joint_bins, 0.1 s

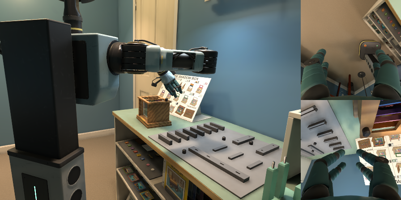R joints 86 56 -86 119 55 -105 23, 494 -288 1019, 36 -45 -82, 81 59 4, 25, tips 19 -21 131, 19 21 131, -19 21 131, -19 -21 131. L joints -2 103 22 106 108 -104 111, 385 422 1132, 0 0 -100, 0 -100 0, 112, tips 19 66 131, 19 -66 131, -19 -66 131, -19 66 131. Torso joints 712. Base. Camera -537 -507 1203, 92 33 -21, 34 -94 2

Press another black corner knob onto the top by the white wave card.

127 142 126 128 130 134 129 59 128 128 128 128 128 128 128 128 128 128 128 128 128 128 128 128 128 128 128 255 128 128 128 128 128 128 128 128 128 128 128 128 128 128 128 128
